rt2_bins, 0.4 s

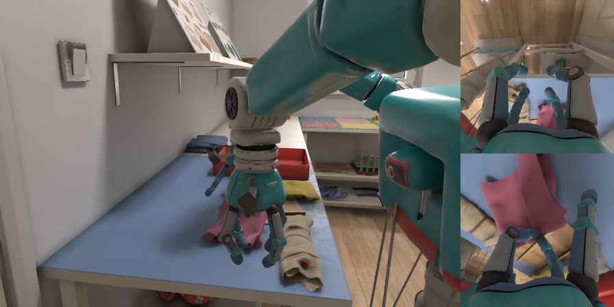R 470 -80 86, 0 1 -100, 7 -100 -1, 0, tips 0 -8 120, 83 0 119, 0 6 120, -84 0 118. L 424 224 120, -1 1 -100, 74 67 0, 43, tips 0 29 123, 28 0 123, 0 -28 123, -28 0 123. Base. Camera 405 646 371, 12 -96 -24, -99 -13 0

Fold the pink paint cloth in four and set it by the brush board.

0 126 112 123 127 127 124 255 128 128 128 128 128 128 128 128 128 128 128 128 128 128 128 128 128 128 166 128 128 128 128 128 128 128 128 128 128 128 128 128 128 128
